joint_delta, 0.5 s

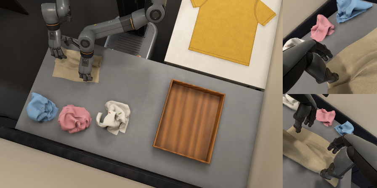R joints -17 25 -23 111 9 -43 23, 456 -203 69, 7 15 -99, 99 11 8, 62, tips 17 7 123, 27 86 125, 6 86 124, -16 86 121. L joints 28 10 -65 75 -6 -67 82, 531 -51 53, -2 -5 -100, -99 -12 3, 50, tips 17 -13 124, 27 -79 125, 6 -80 124, -16 -80 121. Torso joints 819. Base. Camera 783 347 1165, -19 -6 -98, -30 95 0

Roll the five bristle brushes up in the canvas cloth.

R500500500500501500500501t500500500i500500500m500500501r500500500 L502498500490500509501499t500500500i500500500m500500500r500500500 B500500500
